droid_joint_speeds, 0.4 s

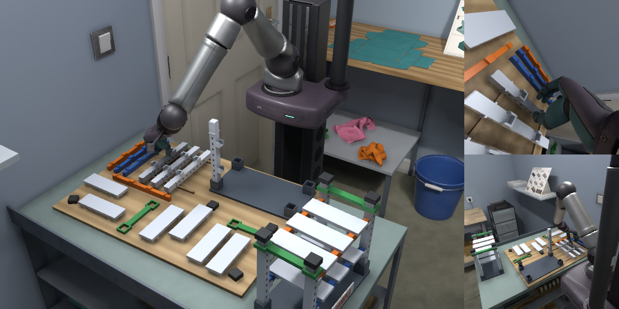R joints 0 46 -14 96 -39 57 96, 461 -205 68, -38 -3 -92, 4 -100 1, 27, tips 15 26 124, 24 68 126, 6 68 125, -10 40 66, -21 39 60. Torso joints 733. Base. Camera 1461 785 969, -68 -49 -55, -57 82 -2

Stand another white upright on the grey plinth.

[0.00, 0.11, -0.01, -0.01, 0.00, -0.09, 0.07, 0.72, 0.000, 0.000, 0.000, 0.000, 0.000, 0.000, 0.000, 0.000, 0.000, 0.000, 0.000, 0.000, 0.000, 0.000, 0.000, 0.000, 0.000, 0.000, 0.000]
